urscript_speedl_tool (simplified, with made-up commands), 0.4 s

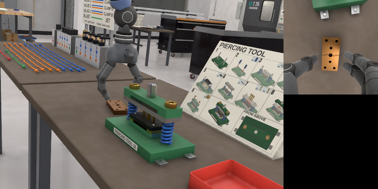R -51 299 1073, -1 100 1, -94 0 -35, 68, tips 0 -46 176, 15 44 178, -15 44 178. Base. Camera 360, 3 27 96, 99 -10 0

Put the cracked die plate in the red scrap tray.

speedl(in_tool([-0.001, -0.002, 0.031, 0.00, 0.00, -0.01]), a=5)
rq_move(140)
set_thumb([0.000, 0.000, 0.000])
set_index([0.000, 0.000, 0.000])
set_middle([0.000, 0.000, 0.000])
set_base([0.000, 0.000, 0.000])
